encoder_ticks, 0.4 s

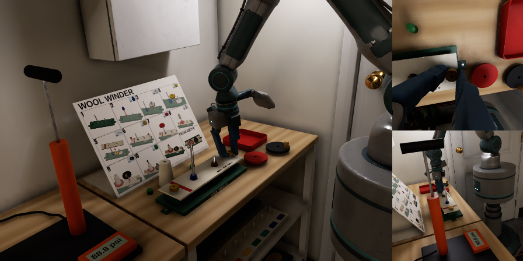R joints -19 33 118 -9 34 -133, 467 126 62, -4 -11 -99, -34 -93 12, 24. Torso joints 150. Base. Camera -129 870 517, 66 -65 -37, -71 -70 -6
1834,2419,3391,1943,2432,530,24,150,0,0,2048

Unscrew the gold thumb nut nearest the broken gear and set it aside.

1827,2409,3413,1882,2379,173,9,150,0,0,2048
